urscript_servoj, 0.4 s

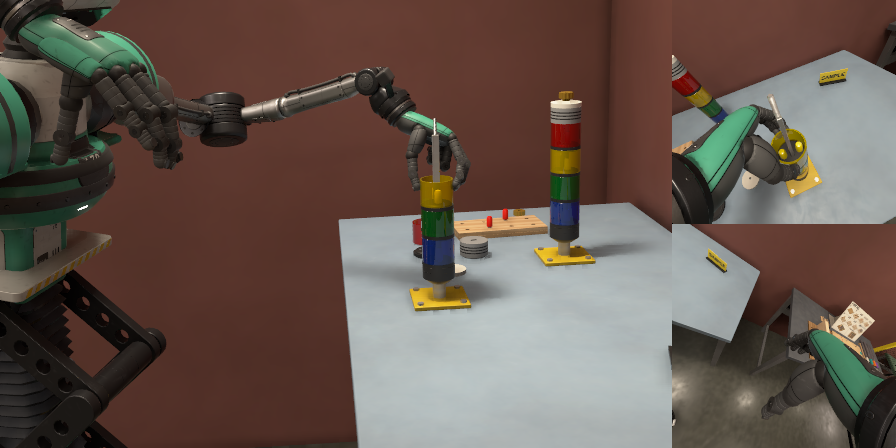R joints 29 73 29 120 82 -109 22, 379 -399 426, 0 0 -100, 100 0 0, 96, tips 15 -12 123, 21 106 124, 4 106 125, -13 107 122, -28 104 102. L joints 45 63 -25 92 72 -62 33, 593 353 218, 7 -41 -91, -98 -19 1, 52, tips 15 -12 125, 24 -79 125, 6 -78 125, -10 -43 56, -22 -42 51. Torso joints 237. Base. Camera 790 -1177 580, -23 93 -27, 97 23 -6
servoj([0.5131, 1.2701, 0.5097, 2.0936, 1.4290, -1.9091, 0.3853]) # right
rq_move(0) # right
set_thumb([0.015, -0.012, 0.123]) # right
set_index([0.021, 0.106, 0.124]) # right
set_middle([0.004, 0.106, 0.125]) # right
set_ring([-0.013, 0.107, 0.122]) # right
set_little([-0.028, 0.104, 0.102]) # right
servoj([0.7840, 1.1007, -0.4440, 1.6101, 1.2598, -1.0812, 0.5719]) # left
rq_move(118) # left
set_thumb([0.015, -0.012, 0.125]) # left
set_index([0.024, -0.079, 0.125]) # left
set_middle([0.006, -0.078, 0.125]) # left
set_ring([-0.010, -0.043, 0.056]) # left
set_little([-0.022, -0.042, 0.051]) # left
set_torso([0.237])
set_base([0.000, 0.000, 0.0000])

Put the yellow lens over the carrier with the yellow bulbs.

servoj([0.7778, 1.1063, -0.4414, 1.6149, 1.2597, -1.0779, 0.5773]) # left
rq_move(100) # left
set_thumb([0.015, -0.009, 0.125]) # left
set_index([0.024, -0.082, 0.125]) # left
set_middle([0.006, -0.080, 0.126]) # left
set_ring([-0.010, -0.042, 0.056]) # left
set_little([-0.021, -0.042, 0.050]) # left
set_base([0.000, 0.000, 0.0001])
